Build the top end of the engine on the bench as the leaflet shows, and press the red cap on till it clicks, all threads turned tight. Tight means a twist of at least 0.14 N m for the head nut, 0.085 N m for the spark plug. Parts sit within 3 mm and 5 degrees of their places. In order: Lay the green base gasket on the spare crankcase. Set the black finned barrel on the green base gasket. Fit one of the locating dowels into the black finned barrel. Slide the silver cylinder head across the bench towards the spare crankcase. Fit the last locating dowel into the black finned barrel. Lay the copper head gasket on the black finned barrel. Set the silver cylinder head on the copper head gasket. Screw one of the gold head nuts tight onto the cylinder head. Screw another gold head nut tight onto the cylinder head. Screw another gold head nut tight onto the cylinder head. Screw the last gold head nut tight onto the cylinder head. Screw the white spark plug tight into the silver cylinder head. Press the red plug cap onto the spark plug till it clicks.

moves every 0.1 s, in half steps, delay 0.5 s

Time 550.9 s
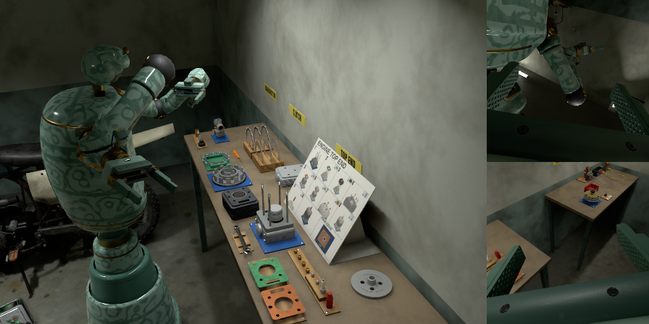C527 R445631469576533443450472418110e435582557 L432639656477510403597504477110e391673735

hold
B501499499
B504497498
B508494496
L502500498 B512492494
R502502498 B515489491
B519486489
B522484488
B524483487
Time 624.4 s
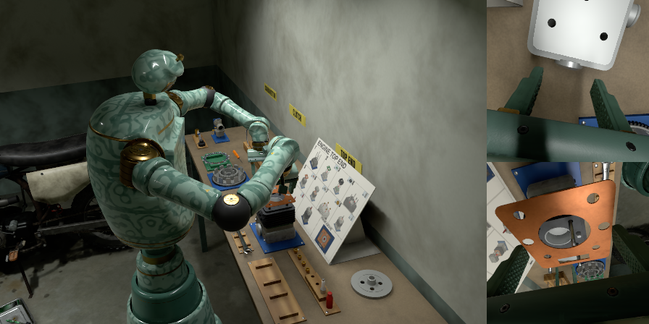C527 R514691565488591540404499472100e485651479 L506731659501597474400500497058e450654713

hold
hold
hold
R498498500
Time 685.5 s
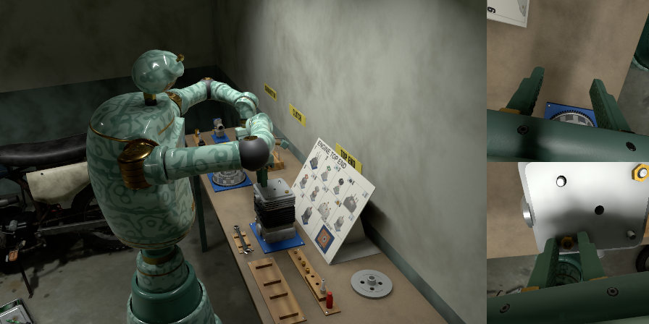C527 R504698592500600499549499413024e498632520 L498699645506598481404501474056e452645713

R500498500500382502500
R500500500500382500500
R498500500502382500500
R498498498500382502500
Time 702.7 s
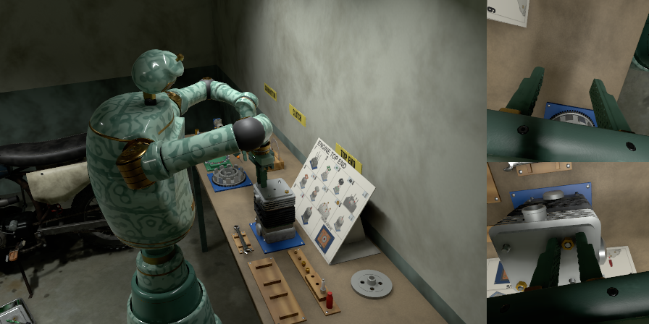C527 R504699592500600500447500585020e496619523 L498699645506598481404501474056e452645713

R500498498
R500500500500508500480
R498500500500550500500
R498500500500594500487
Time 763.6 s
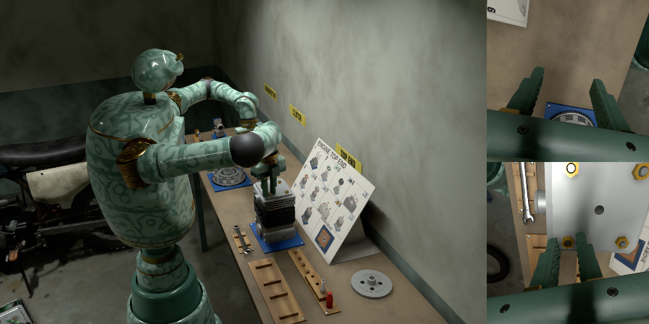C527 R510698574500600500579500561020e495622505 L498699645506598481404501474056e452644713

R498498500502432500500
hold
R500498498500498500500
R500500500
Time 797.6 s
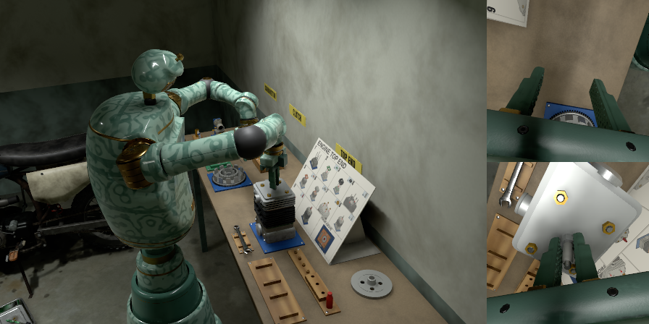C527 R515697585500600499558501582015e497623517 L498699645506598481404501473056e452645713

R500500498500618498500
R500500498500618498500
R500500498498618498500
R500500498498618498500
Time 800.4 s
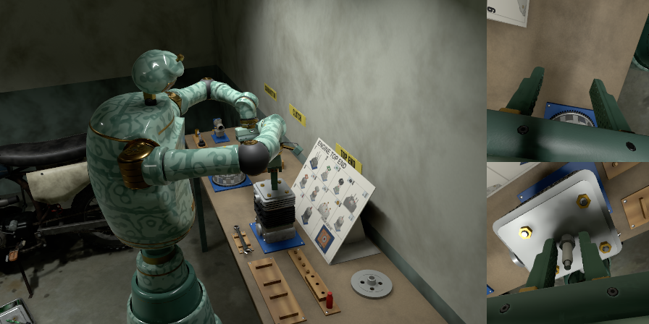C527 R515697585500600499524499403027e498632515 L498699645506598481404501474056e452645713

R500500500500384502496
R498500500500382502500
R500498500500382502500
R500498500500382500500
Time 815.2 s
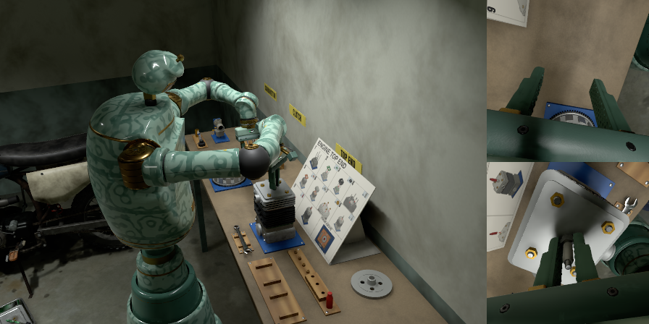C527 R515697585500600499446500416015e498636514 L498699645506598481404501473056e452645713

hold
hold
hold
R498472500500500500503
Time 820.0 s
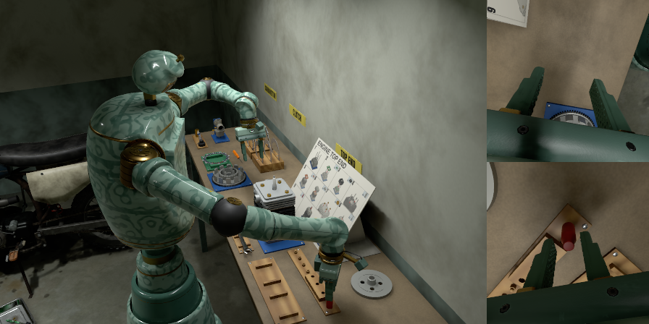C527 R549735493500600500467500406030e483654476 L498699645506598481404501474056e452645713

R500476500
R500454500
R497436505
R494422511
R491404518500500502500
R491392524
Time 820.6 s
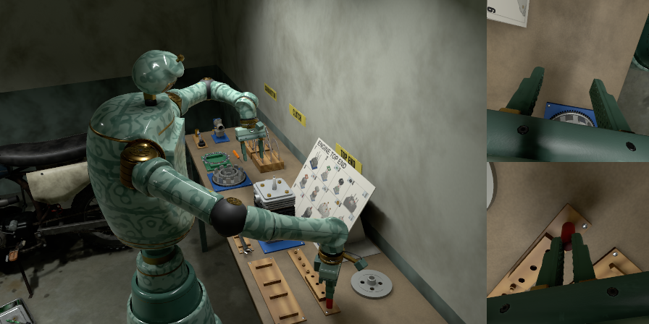C527 R549735493500600500467500406011e483654476 L498699645506598481404501474056e452645713

R489386529
R490384531
R489384529
R488384531
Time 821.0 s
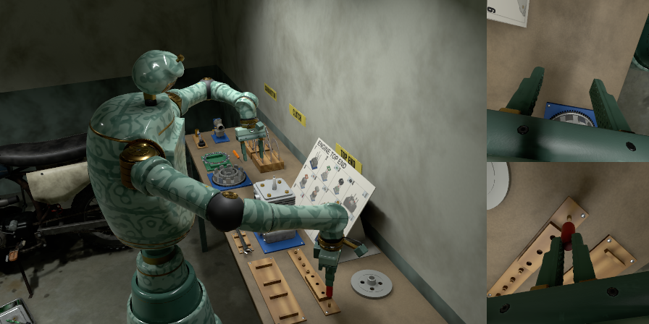C527 R548719494500600500467500406011e481643471 L498699645506598481404501474056e452645713

R483390540
R480400555
R473432579
R465464599
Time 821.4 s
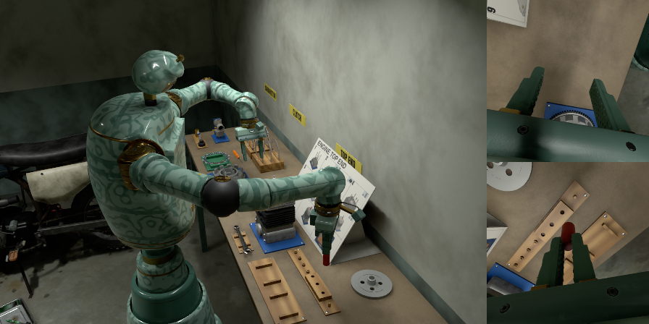C527 R546697500500600499467500406011e480634470 L498699645506598481404501474056e452645713

R460488608
R459500610
R459506610
R461506612502498500500
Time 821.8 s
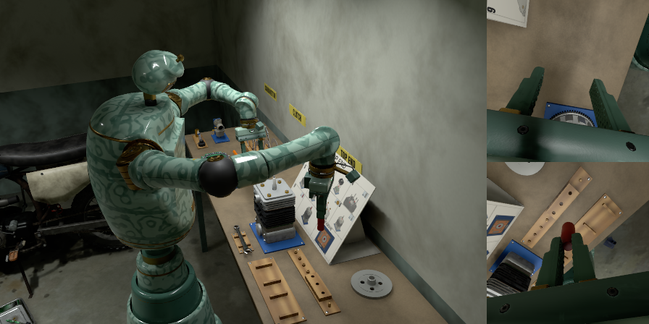C527 R543673508500600499467499406011e479622473 L498699645506598481404501474056e452645713

R461504612
R459504612
R459506612
R459506610
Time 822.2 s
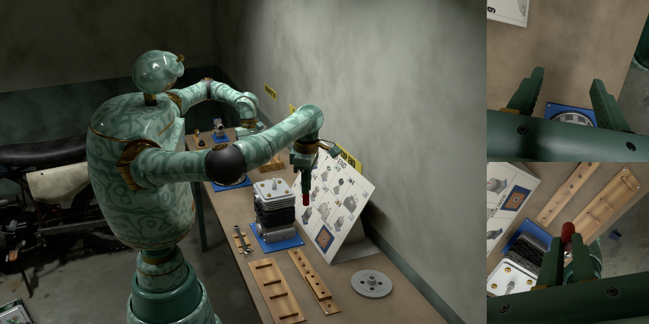C527 R533669534500600499467499406011e485619482 L498699645506598481404501474056e452645713

R461504604
R466502594
R474502573
R483502546
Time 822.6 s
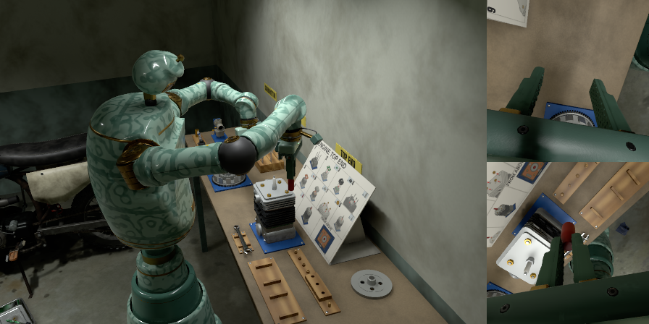C527 R526670556500600499467499405011e490619492 L498699645506598481404501474056e452645713

R492500522
hold
hold
hold
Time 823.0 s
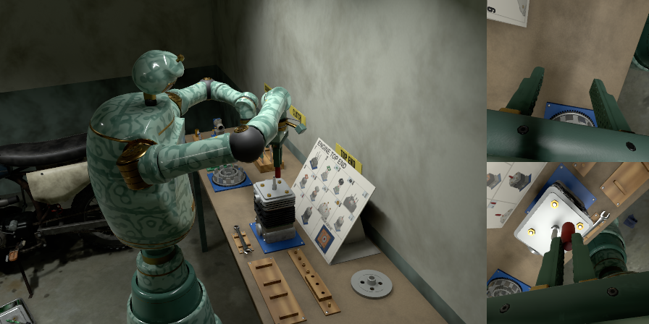C527 R516672581500600499467499405011e496620512 L498699645506598481404501474056e452645713

R500510500502500500500
R500520500
R500522498502500498500
R500522500
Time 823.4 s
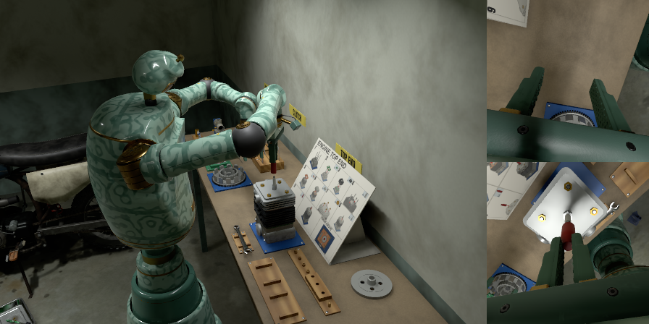C527 R515672585500600500467500405011e496620515 L498699645506598481404501474056e452645713

R498526500
R498530500
R500524500
R500518498
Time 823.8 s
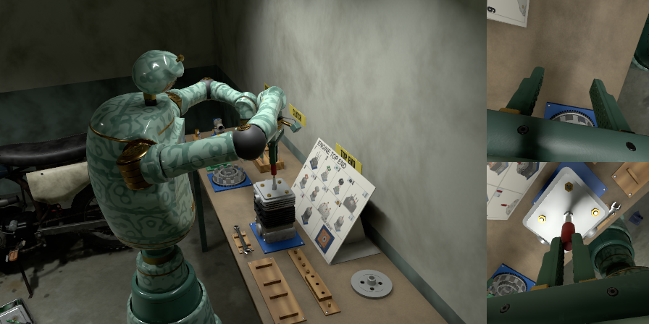C527 R515674585500600501467501405011e496622514 L498699645506598481404501473056e452645713

R500514498
R500516498
R500522500
R500526500
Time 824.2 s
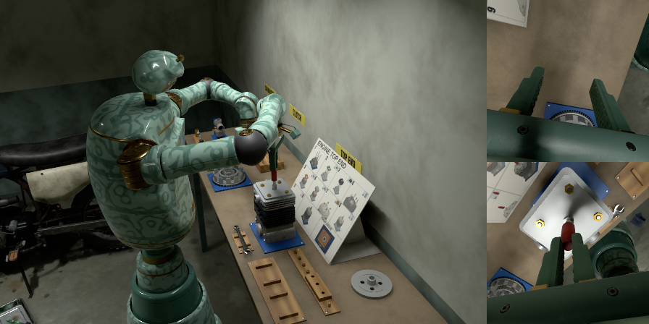C527 R515680585501600501467502405011e497626513 L498699645506598481404501473056e452645713

hold
hold
R500516500
R500510500
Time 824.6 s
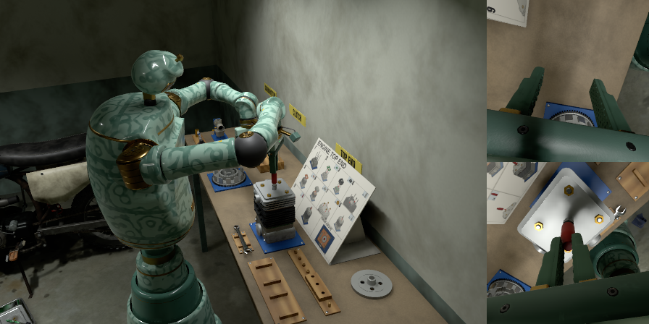C527 R515682585501600501467502406011e497627513 L498699645506598481404501474056e452645713

R500502500
R500498500
R500496500
hold
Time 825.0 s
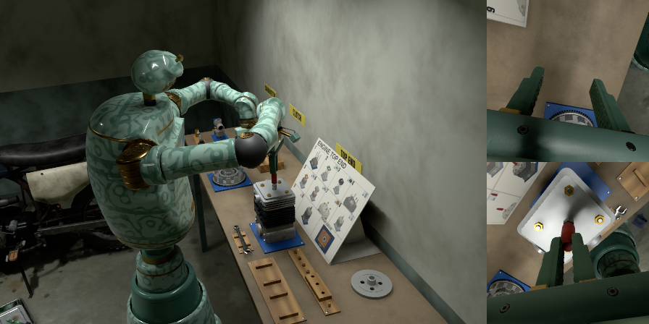C527 R515682585502600502467502406012e497627513 L498699645506598481404501474056e452645713

hold
R500496500500500500529
hold
hold
R498500498
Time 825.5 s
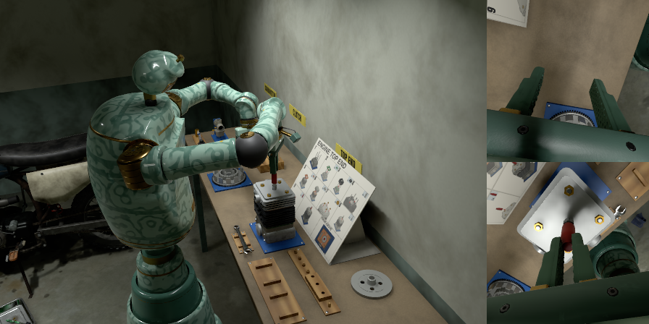C527 R515682585501600501467502406012e497627513 L498699645506598481404501474056e452645713

R497484496
R499456494500500502500
R497450474504500507500
R494464438505500517500
R493480412509500527500
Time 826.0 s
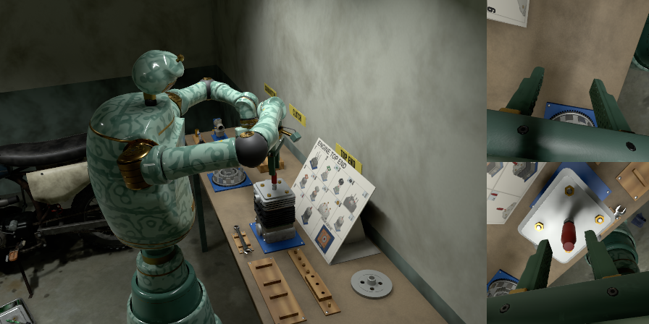C527 R515682585501600501467502406041e497627513 L498699645506598481404501473056e452645713

R493490404510500529500
R493496412509498527500
R492496430507498523500
R495498454503500516500
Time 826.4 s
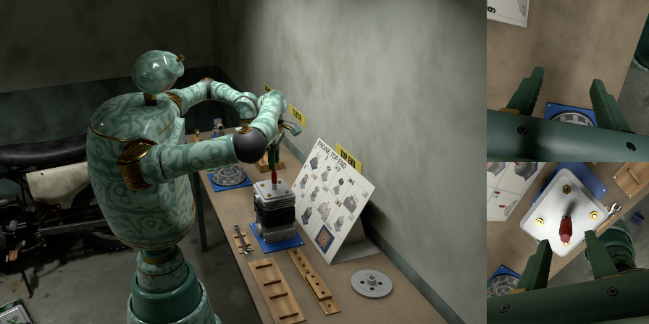C527 R515675583498600502467502406041e496623511 L498699645506598481404501474056e452645713

R496498480
hold
R500500500500500500500
R500500500
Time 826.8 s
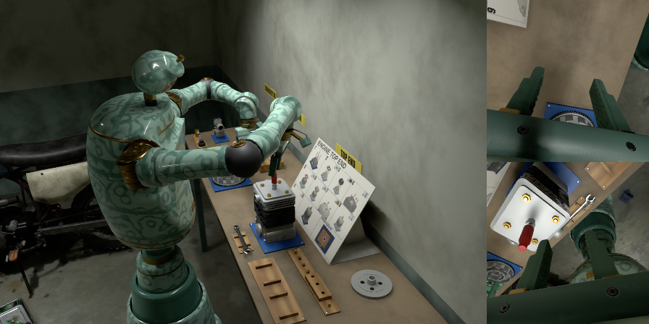C527 R514672563479597509467502405041e492624493 L498699644506598481404501474056e452645713

hold
hold
hold
hold
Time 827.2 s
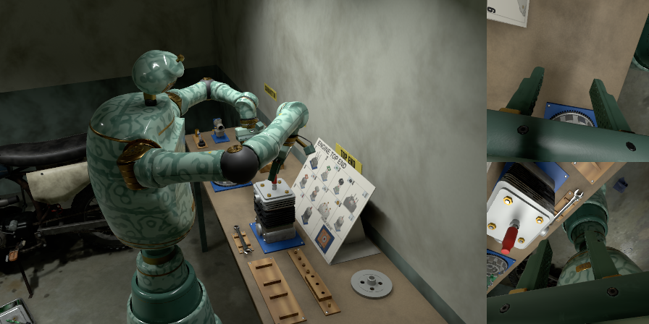C527 R513671557473596511467501406041e490625489 L498699645506598481404501473056e452645713

hold
hold
hold
hold
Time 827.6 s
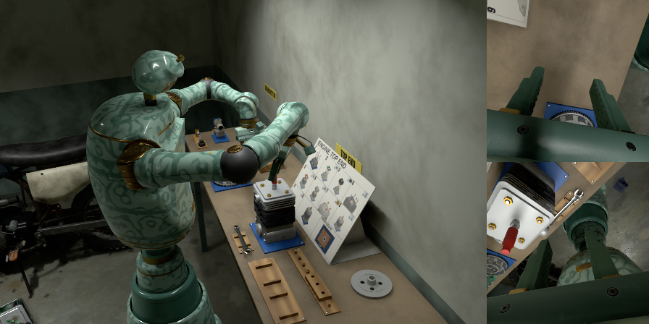C527 R513671557472596511467501406041e490625489 L498699645506598481404501474056e452645713

hold
hold
hold
hold
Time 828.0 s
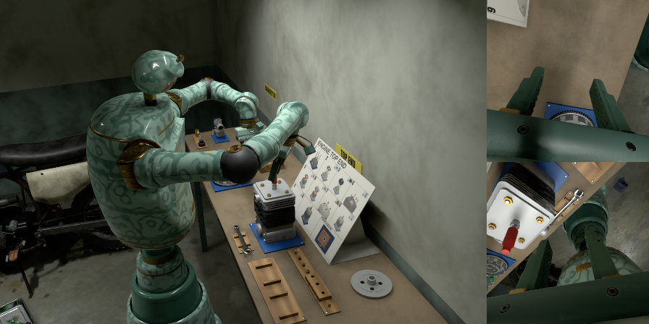C527 R513671557473596511467501406041e490625489 L498699645506598481404501474056e452645713

hold
hold
hold
hold
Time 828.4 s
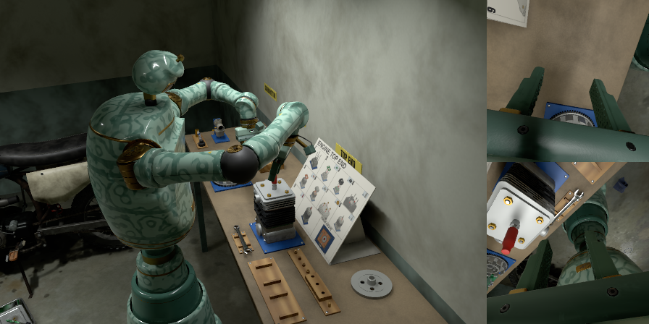C527 R513671557473596511467501406041e490625489 L498699645506598481404501474056e452645713

done
